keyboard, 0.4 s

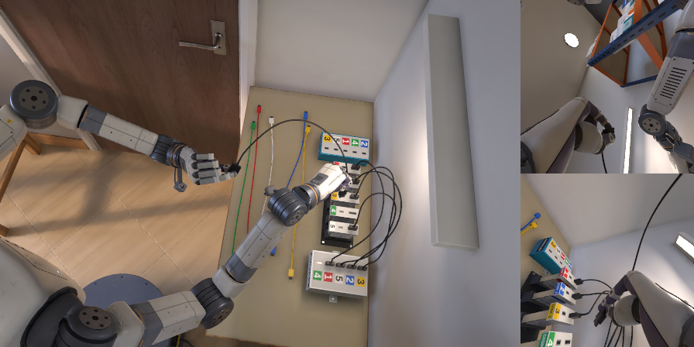R 267 989 404, 72 69 2, 35 -39 85, 0, tips 5 46 122, 21 41 122, 9 51 126, -10 43 57, -22 42 51. L -32 858 382, 98 -17 -3, 13 62 77, 0, tips 15 -40 124, 16 -60 125, 7 -45 63, -10 -43 56, -22 -42 51. Base. Camera 2000, 4 91 40, 100 -4 0

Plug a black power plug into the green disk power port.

R> d29 f26 s30 i9 e13 l10 thumb -1 -13 7 index 3 6 4 middle 0 5 4 ring 0 -1 3 little 1 -1 3
